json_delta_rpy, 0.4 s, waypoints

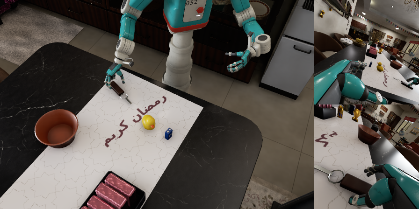R 167 -353 805, 41 6 -91, 17 -99 0, 50, tips 10 1 82, 16 61 83, 4 60 83, -6 26 44, -14 26 40. L 287 77 935, -34 -91 -25, -93 36 -3, 63, tips 10 8 81, 14 -69 82, 3 -70 83, -8 -70 80, -19 -69 68. Camera 976 -465 1758, -56 20 -81, 31 95 2

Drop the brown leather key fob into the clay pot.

{"right": {"position": {"x": 5.4, "y": 0.9, "z": -19.3}, "grip": 0.53, "thumb": {"thumb_x": 0.0, "thumb_y": 17.2, "thumb_z": -0.9}, "index": {"index_x": -1.1, "index_y": -7.5, "index_z": 0.0}, "middle": {"middle_x": 0.0, "middle_y": -8.5, "middle_z": -1.2}, "ring": {"ring_x": 0.0, "ring_y": 0.0, "ring_z": -1.0}, "little": {"little_x": 0.0, "little_y": 0.0, "little_z": -1.2}}, "left": {"position": {"x": -0.1, "y": 0.0, "z": -0.1}, "rotation": {"roll": 0.0, "pitch": 0.0, "yaw": -0.1}}}
